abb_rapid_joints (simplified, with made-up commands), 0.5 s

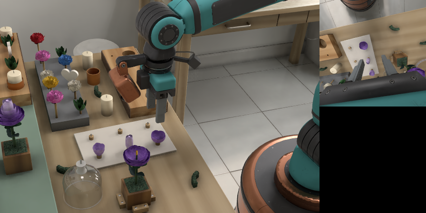R joints -21 4 97 0 80 5, 654 224 151, 0 1 -100, -27 96 1, 50. Camera 765 1137 835, -11 -80 -59, -99 10 5
MoveAbsJ [-20.6,3.7,96.6,0.3,79.5,4.9], v10, fine, tool0;
g_MoveTo 50.4;

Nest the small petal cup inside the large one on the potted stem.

MoveAbsJ [-17.7,2.2,105.8,-0.2,71.8,2.1], v200, fine, tool0;
